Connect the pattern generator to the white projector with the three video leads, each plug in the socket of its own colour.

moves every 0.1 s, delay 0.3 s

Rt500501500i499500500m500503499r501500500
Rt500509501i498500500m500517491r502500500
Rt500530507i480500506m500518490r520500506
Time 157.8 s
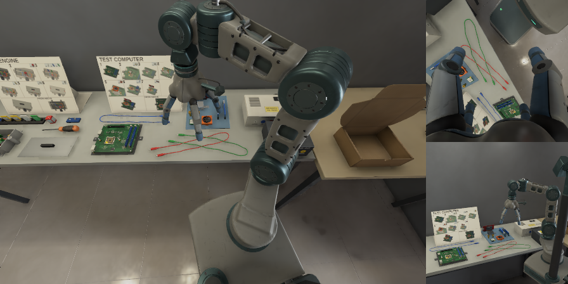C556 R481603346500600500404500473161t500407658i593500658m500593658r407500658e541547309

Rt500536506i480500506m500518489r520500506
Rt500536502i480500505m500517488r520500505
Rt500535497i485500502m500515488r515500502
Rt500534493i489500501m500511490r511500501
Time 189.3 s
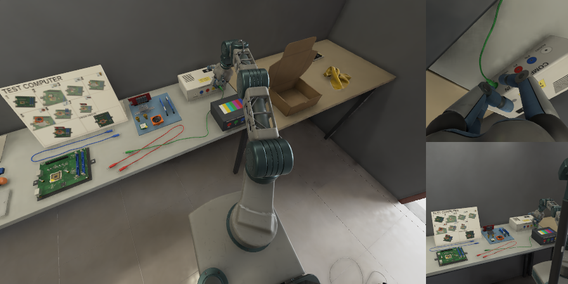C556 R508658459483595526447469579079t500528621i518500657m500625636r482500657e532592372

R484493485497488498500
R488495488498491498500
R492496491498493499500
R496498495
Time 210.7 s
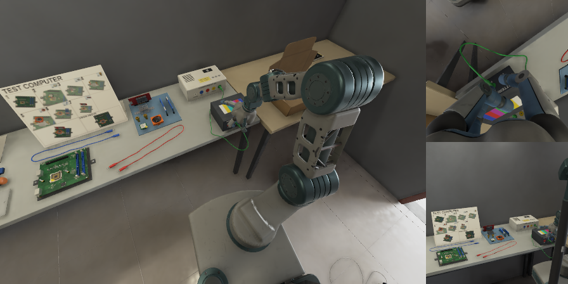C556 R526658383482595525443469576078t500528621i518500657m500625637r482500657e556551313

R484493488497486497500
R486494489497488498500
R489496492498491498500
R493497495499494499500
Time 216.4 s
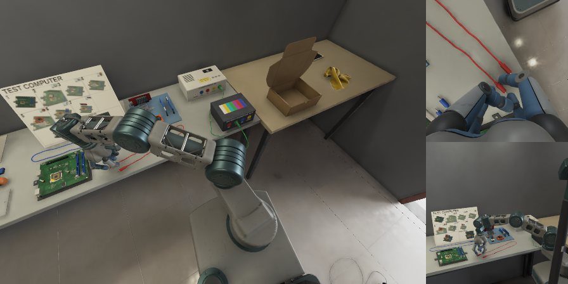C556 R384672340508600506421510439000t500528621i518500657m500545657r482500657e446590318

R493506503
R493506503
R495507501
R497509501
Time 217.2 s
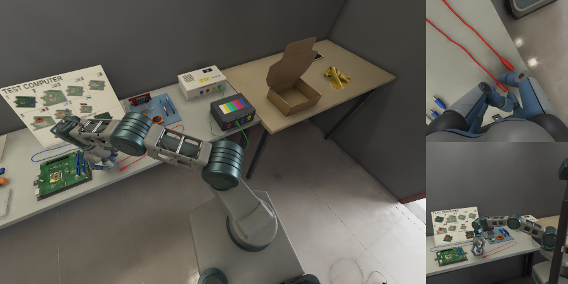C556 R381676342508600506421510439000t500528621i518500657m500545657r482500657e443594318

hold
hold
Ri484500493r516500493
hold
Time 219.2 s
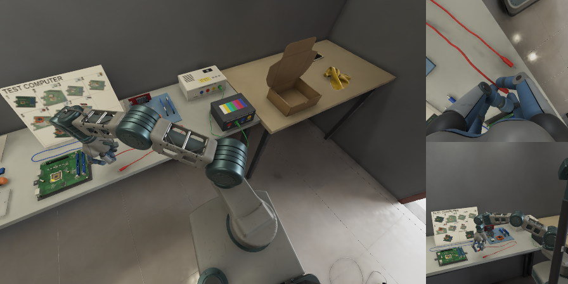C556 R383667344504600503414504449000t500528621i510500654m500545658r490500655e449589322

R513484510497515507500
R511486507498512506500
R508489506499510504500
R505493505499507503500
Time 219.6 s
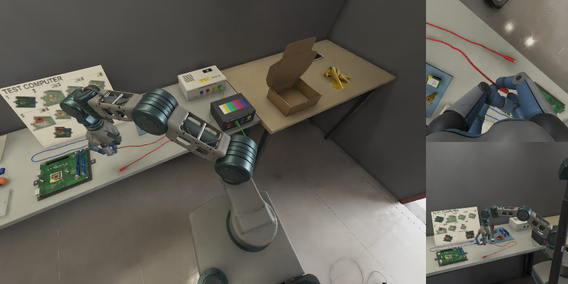C556 R389657349493600498404493472000t500528621i510500654m500545658r490500655e461581328

R502497502
hold
hold
hold
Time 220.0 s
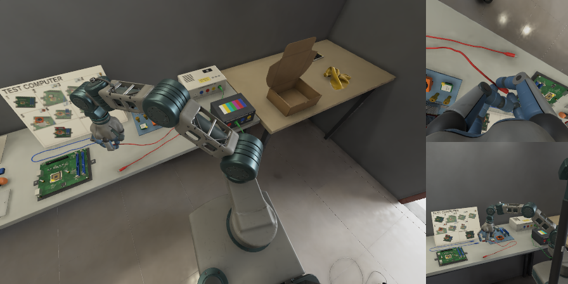C556 R392653351486599498402486487000t500528621i510500654m500545658r490500655e469576330

Rm500513500
Rm500519501
Rm500519500
Rm500519499
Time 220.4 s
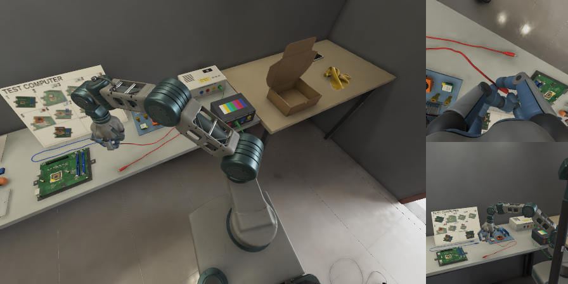C556 R392652351486599498402486488000t500528621i510500654m500545658r490500655e469575330

Rm500519498
Rm500519497
Rm500519495
Rm500519494
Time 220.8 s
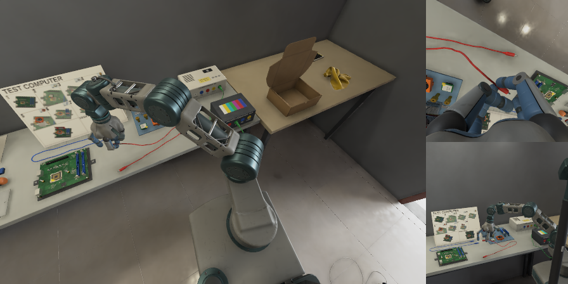C556 R392652351486599498402486488021t500528621i510500654m500568658r490500655e469575330

Rm500519493
Rm500514495
Rm500511496
hold
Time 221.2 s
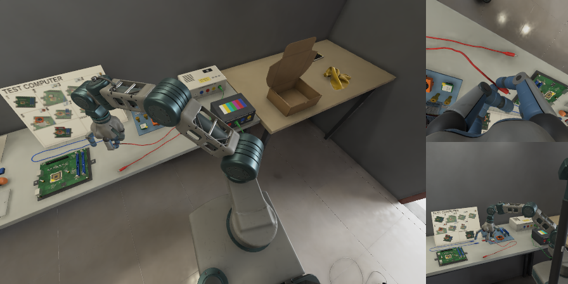C556 R392652351486599498402486488044t500528621i510500654m500591653r490500655e469575330

Rm500494505
Rm500504499
Rm500508496
Rm500512494
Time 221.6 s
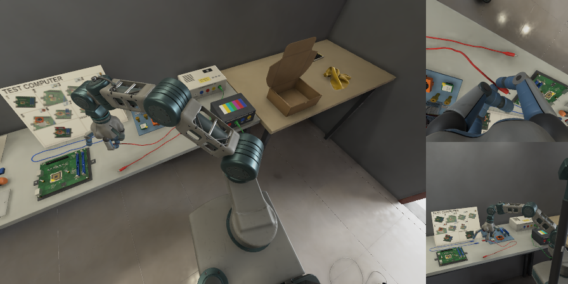C556 R392652351486599498402486488057t500528621i510500654m500604648r490500655e469575330

Rm500509495
Rm500507496
Rm500506496
Rm500506497
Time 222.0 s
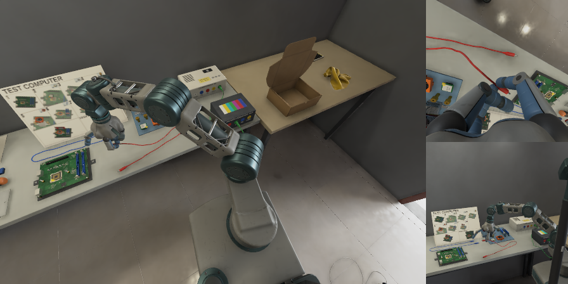C556 R392652351486599498402486488064t500528621i510500654m500610646r490500655e469575330

hold
hold
Rm500506495
Rm500507495
Rm500506495
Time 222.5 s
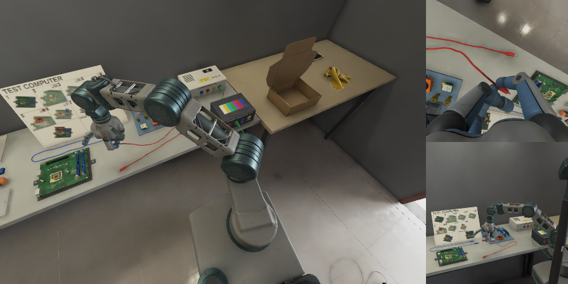C556 R392652351486599498402486488072t500528621i510500654m500619641r490500655e469575330

hold
hold
Rm500501499
hold
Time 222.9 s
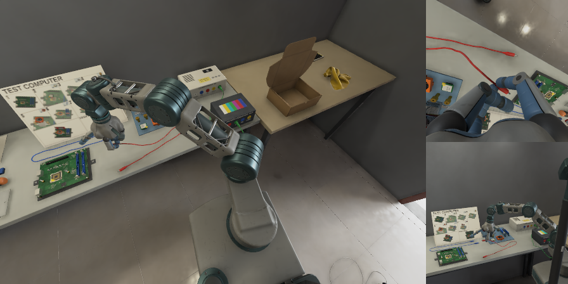C556 R392652351486599498402486488079t500528621i510500654m500626636r490500655e469575330

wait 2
R508499509500503501500
R517499518500507501500
R528498530500511502500
R534498536500513502500
R538498540500515502500e532495514
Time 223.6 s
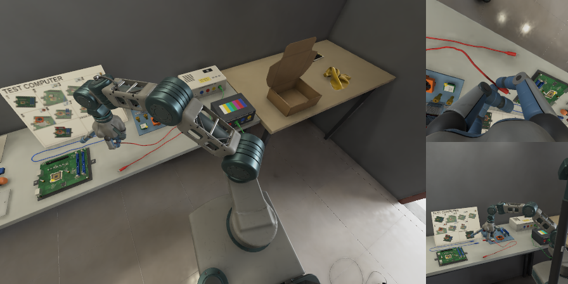C556 R395652354485599499402485491080t500528621i510500654m500627635r490500655e470575330

R538497540500515503500
R537497540500514503500
R537498540500514502500
R537499540500515502500
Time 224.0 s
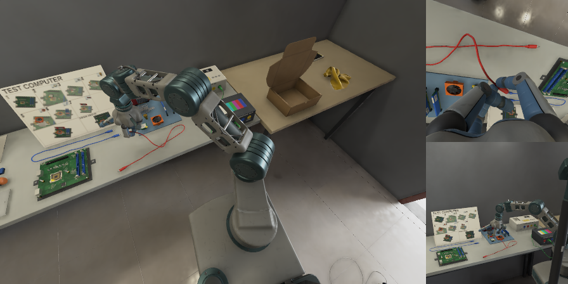C556 R409651369482598502402482510080t500528621i510500654m500627635r490500655e482572335

R537498540501515502500
R538498540501515502500
R538500540501515502500
R539503539501515502500
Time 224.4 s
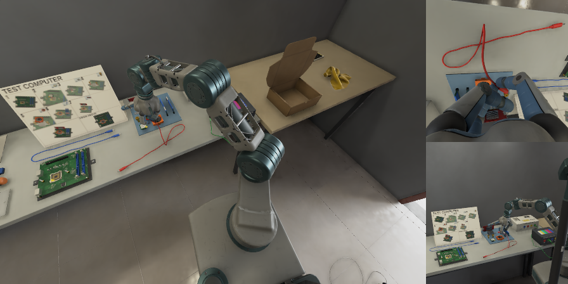C556 R425651386479598507407478531080t500528621i510500654m500627635r490500655e494569340

R539505538502515502500
R540507536502514502500
R540509535502514502500
R540510536502515502500e520508511
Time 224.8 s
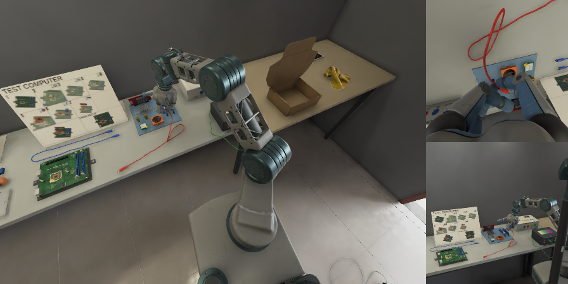C556 R441651402478597513417475550080t500528621i510500654m500627635r490500655e503568345

R540510535502515502500
R541510535502515502500
R540510535502515502500
R540511535502514501500
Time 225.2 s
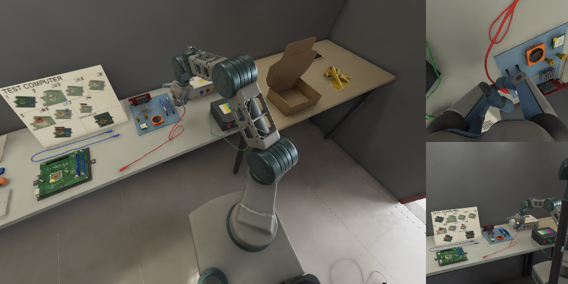C556 R459655418479596520431471566080t500528621i510500654m500627635r490500655e512570349

R540512534503514501500
R540514533503513501500
R540516531502511501500
R536519526501508501500
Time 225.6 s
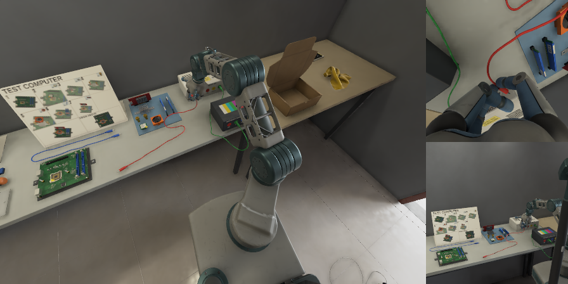C556 R476660432482595526447468578080t500528621i510500654m500627635r490500655e519573354

R530520520501505501500
R522517513501503500500
R515513508
R507507504
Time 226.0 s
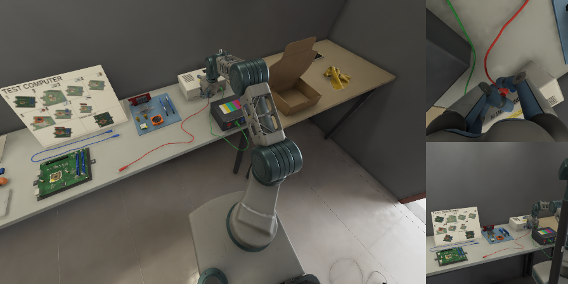C556 R492667444485594531459465585080t500528621i510500654m500627635r490500655e525578360

R503502501
hold
hold
hold
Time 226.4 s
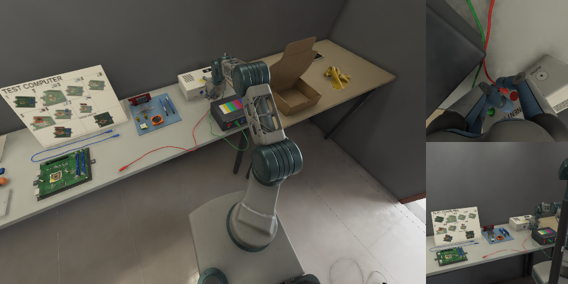C556 R498672448485594532461465585080t500528621i510500654m500627635r490500655e527582364

hold
R498499503
R497498506499500499500
R496498507498499499500
R495498508498499499500
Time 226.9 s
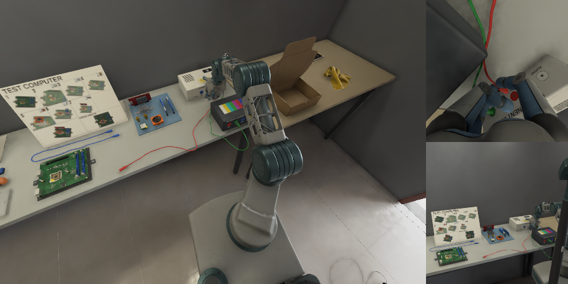C556 R498672448485594532461465585080t500528621i510500654m500627635r490500655e528582364

R497499507
R498502506
R499502505
R499502504
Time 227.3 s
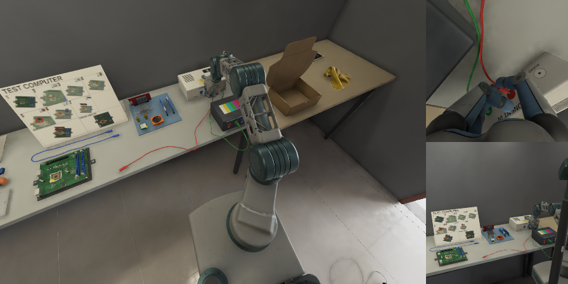C556 R496671451486595529460467585080t500528621i510500654m500627635r490500655e525585366

R498500504
R498499504
hold
R499498501
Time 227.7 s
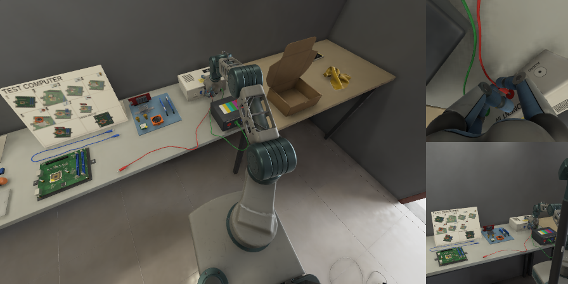C556 R496672453486595529459468585080t500528621i510500654m500627635r490500655e524587368

R499497501
R499498502
hold
hold
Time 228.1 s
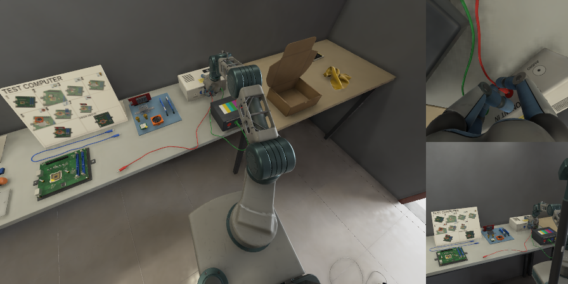C556 R495671453486595529460468586080t500528621i510500654m500627635r490500655e524588368

hold
R498500502
R497500504
R497500505
R497499506
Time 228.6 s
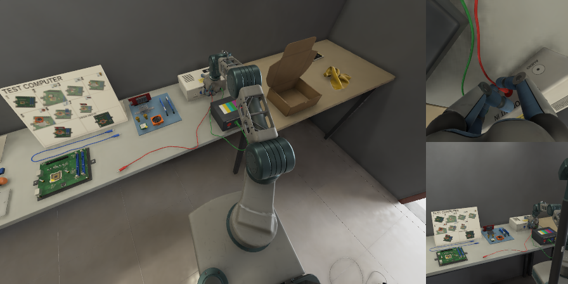C556 R495671454486595529460468586080t500528621i510500654m500627635r490500655e524588369

R497499506
R496499507
R496500507
R496500507
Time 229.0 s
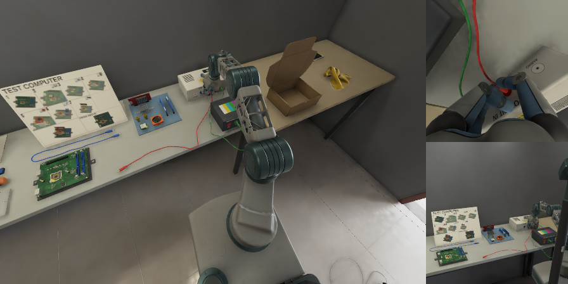C556 R495671455487595529460468586080t500528621i510500654m500627635r490500654e523590370

hold
hold
R498499503m500501499
R499499500
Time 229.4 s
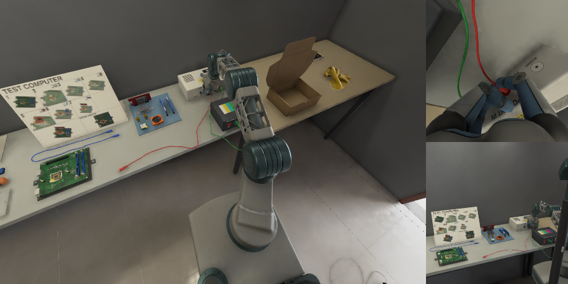C556 R494671457487595528459469586080t500528621i510500654m500627635r490500654e522591371

R500500499
R500500498e504500497
R500500498
hold
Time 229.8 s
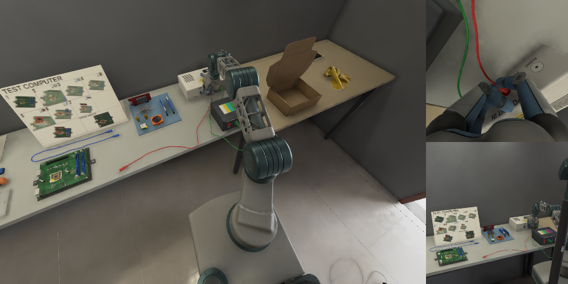C556 R494671456486595529460468586081t500528621i510500654m500628635r490500654e522590370

hold
Ri508500500r492500500
hold
Rr492500500
Ri508500501r492500501
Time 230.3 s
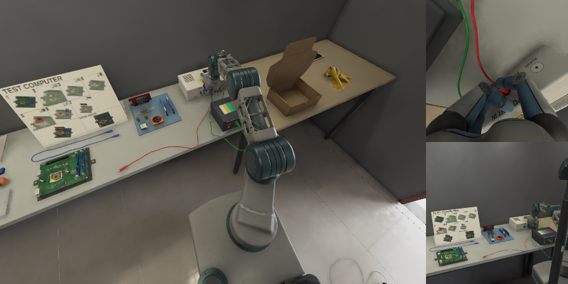C556 R495671456486595530460467585081t500528621i510500654m500628634r490500654e523591369

Ri503500502r497500502
Ri500500502r500500502
Ri498500502r502500502
hold
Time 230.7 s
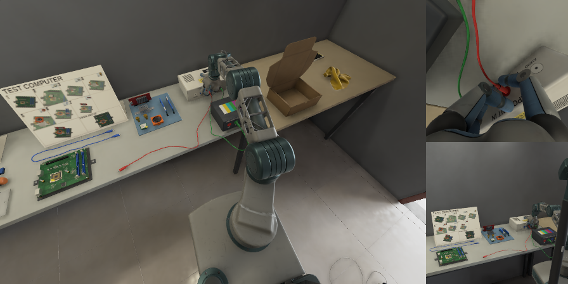C556 R494671455486595530459467585081t500528621i518500654m500628634r481500654e523590369

Ri499500501
hold
hold
R499490499500499500500
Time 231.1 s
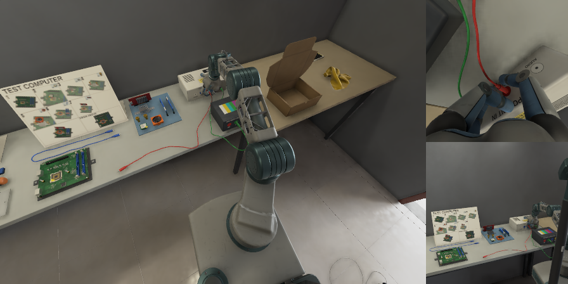C556 R495671455486595529459467585081t500528621i518500657m500628634r481500657e523590369

R497480497499497500500
R493475491498493499500
R489475486498488499500
R487479483498485499500
R488484483497484498500
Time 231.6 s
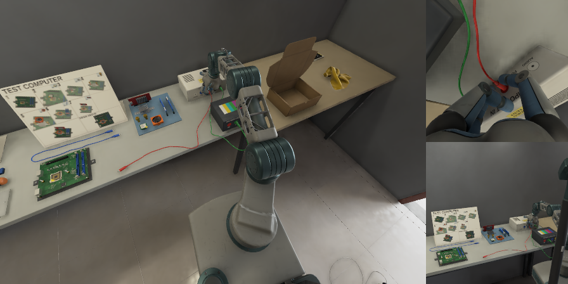C556 R494667455486595529458468585081t500528621i518500657m500628634r481500657e523589369

R486489483497484498500
R485491483497485498500
R486492482498485498500
R487492483498485498500
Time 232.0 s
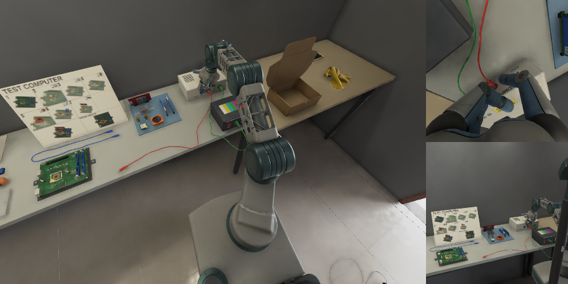C556 R489658448483596523441471576081t500528621i518500657m500628634r481500657e523584366

R488493485498486498500
R489494487498488498500
R492496490498491499500
R494497493499494499500
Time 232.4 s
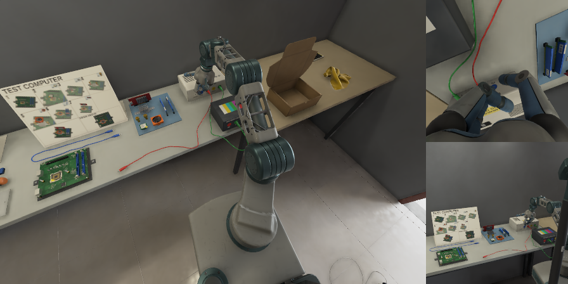C556 R483654441481597516425476561081t500528621i518500657m500628634r481500657e521581365

hold
R499500499500499500500
R500500500
hold
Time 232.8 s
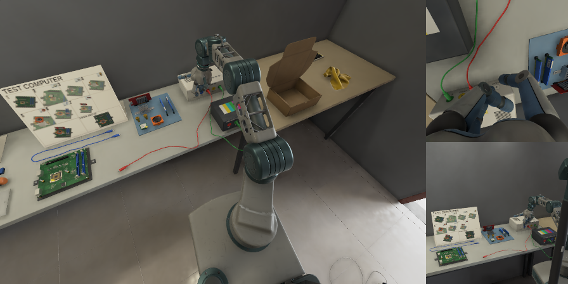C556 R479652436482598511416478550081t500528621i518500657m500628634r481500657e520580364

Rm500499501
Rm500488510
Rm500484514
Rm500484513
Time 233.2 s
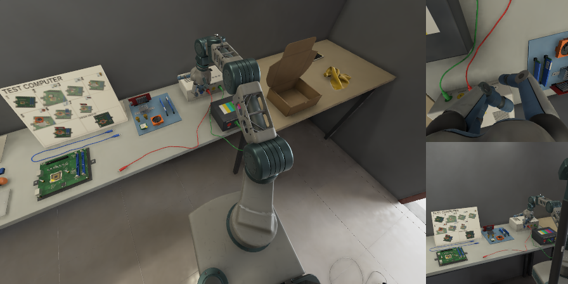C556 R479652436481598511416478550081t500528621i518500657m500628634r481500657e520580364

Rm500483512
Rm500482511
Rm500481510
Rm500483508
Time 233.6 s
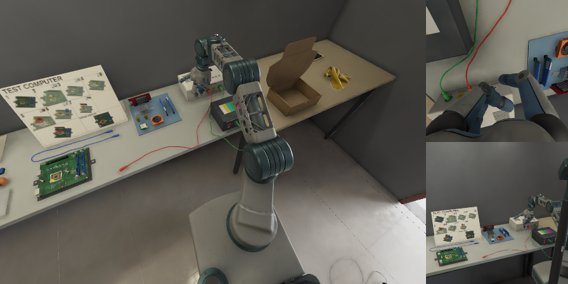C556 R479652436481598511416478550065t500528621i518500657m500612648r481500657e520580364

Rm500487505
Rm500489503
Rm500492502
Rm500491502
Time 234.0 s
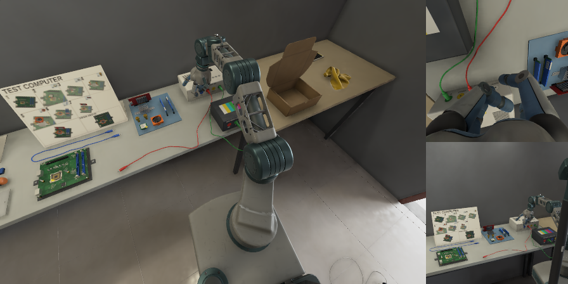C556 R479652436481598511416478550044t500528621i518500657m500591660r481500657e520580364

Rm500491501
R499500499500499500500m500492501
R493499491499497499500m500492501
R485499481499494498500m500492500
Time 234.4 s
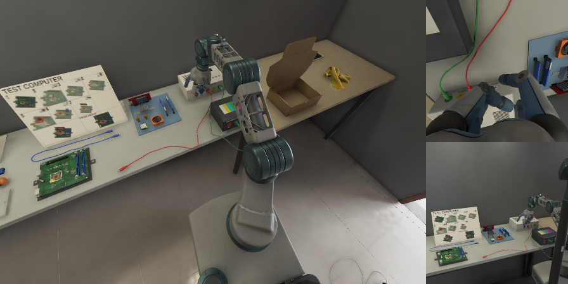C556 R479652436481598511416478550033t500528621i518500657m500580662r481500657e520580364

R475498470499489497500m500493500e491493486
R468498461499486497500m500493500
R466498457498485497500m500493499
R465497457498484496500m500493499
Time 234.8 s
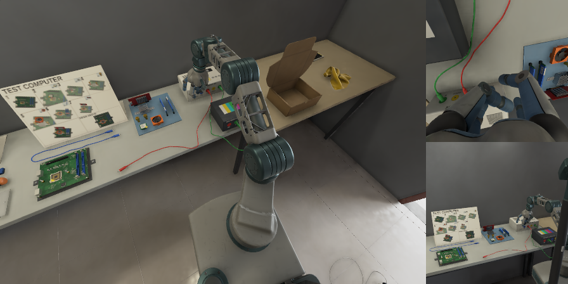C556 R474652431483598509412480544023t500528621i518500657m500570663r481500657e518579362

R465497457499484496500m500494499
R465498457499485496500m500493499
R465498457499485496500m500493498
R465499457499484496500m500493498
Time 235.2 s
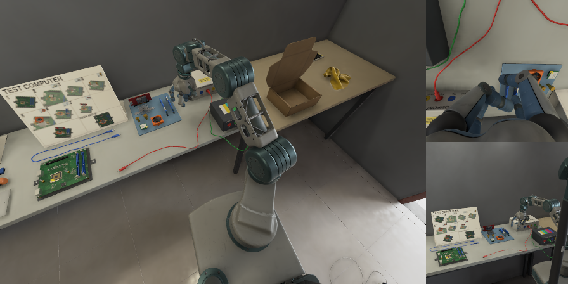C556 R459651413486599503404486523015t500528621i518500657m500561662r481500657e512575355

R465500456500484496500m500494498
R465501456500485496500m500494498e477501482
R465503457500485496500m500494498e476504483
R465505458500485496500m500494498
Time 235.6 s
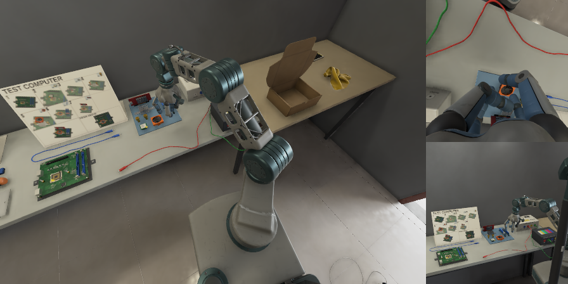C556 R445651395491600500400491501006t500528621i518500657m500553660r481500657e503572347

R465507457501485496500
R465509456501485497500m500498499
R466510457501485497500
R466510458501484497500
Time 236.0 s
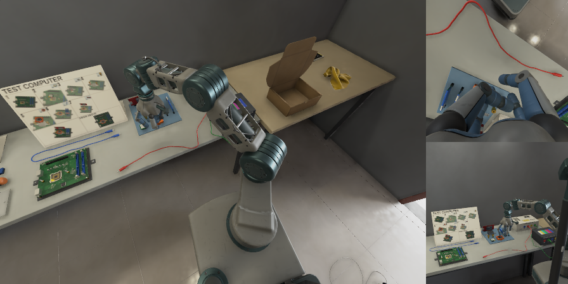C556 R430652376497600499402497479000t500528621i518500657m500546658r481500657e493572340

R465509457502485497500
R465510457502485497500
R467512457502485497500
R468516460502486497500e469515477
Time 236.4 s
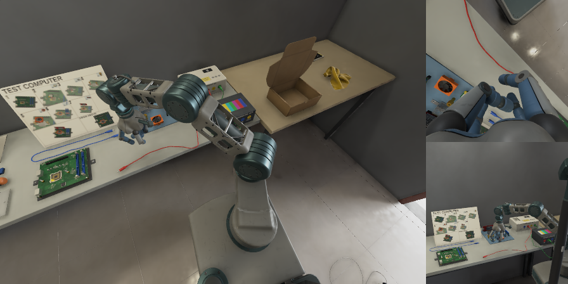C556 R415656358502600501410502457000t500528621i518500657m500545658r481500657e480574332

R474522468502489497500e471518481
R482527477502492498500e480517485
R491525488
R497520496500498500500
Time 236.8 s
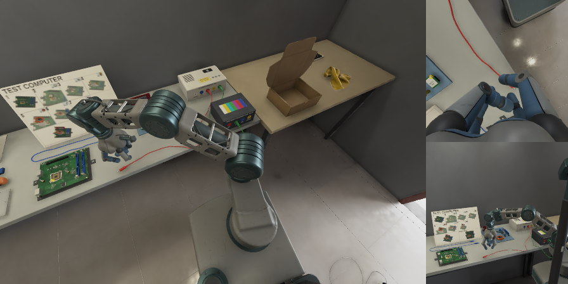C556 R401662341507600504421508439000t500528621i518500657m500545658r481500657e466579323

R500510500
R500505500
hold
hold
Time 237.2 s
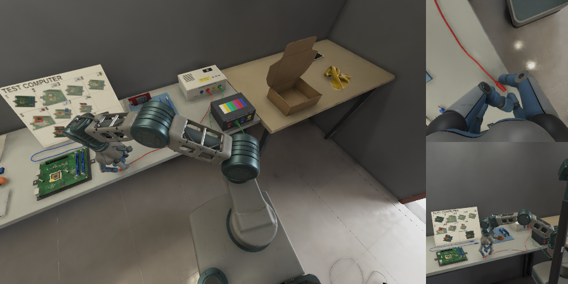C556 R397671337508600506425510435000t500528621i518500657m500545658r481500657e459584319

hold
R498501501
R495504502
R492506502
R492506501500501500500
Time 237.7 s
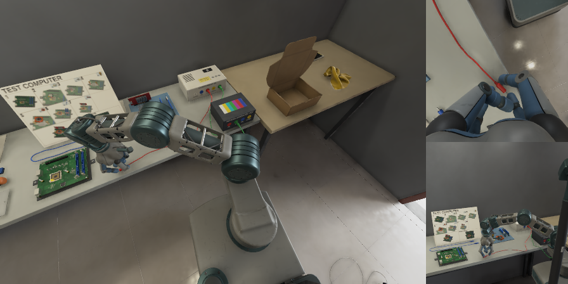C556 R397672337508600506425510435000t500528621i518500657m500545658r481500657e459585319

R495507501
R497508501
R499508501
R500506500
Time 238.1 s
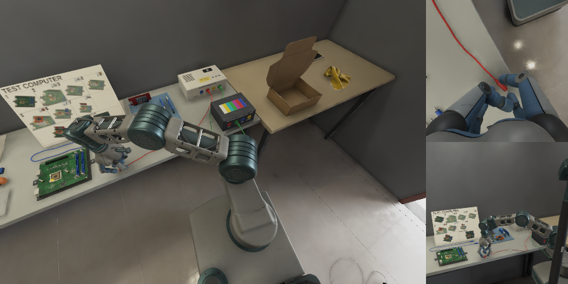C556 R394674337508600506424510435000t500528621i518500657m500545658r481500657e456587319

hold
hold
hold
hold
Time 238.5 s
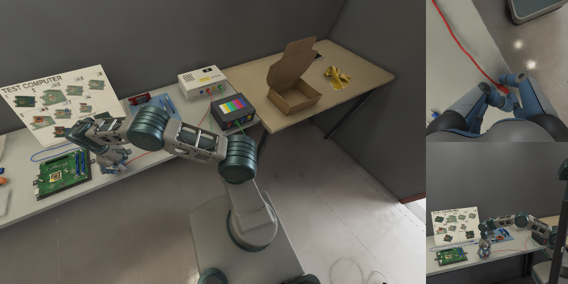C556 R393677338508600506424510436000t500528621i518500657m500545657r481500657e455589320

Ri498500500r503500500
Ri484500492r515500493
Ri484500492r515500493
Ri485500492r515500492
